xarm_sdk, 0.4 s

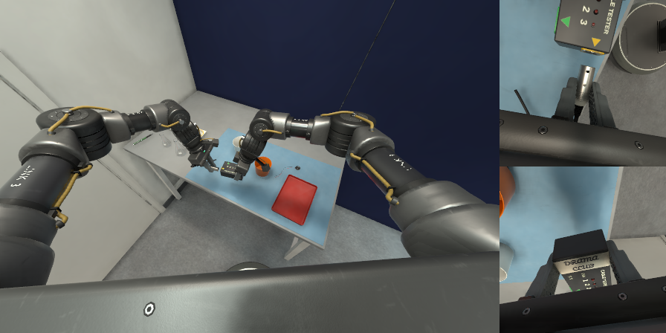R 544 15 977, 11 29 -95, -94 34 0, 60. L 576 138 977, -10 -29 -95, -94 34 0, 17. Base. Camera 124 -4 1588, 59 -4 -81, -6 -100 0
right.set_servo_cartesian([544.2, 15.1, 977.0, -179.9, 17.9, -109.6])
right.set_gripper_position(463)
left.set_servo_cartesian([575.7, 138.2, 977.3, -179.8, -18.0, -110.1])
left.set_gripper_position(135)
base.move(0.0, 0.0, 0.0)

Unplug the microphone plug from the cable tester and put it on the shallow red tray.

right.set_servo_cartesian([543.7, 14.2, 978.5, -179.9, 18.1, -109.5])
right.set_gripper_position(385)
left.set_servo_cartesian([583.2, 160.5, 978.2, -179.8, -17.9, -110.1])
left.set_gripper_position(0)
base.move(0.1, 0.0, 0.0)
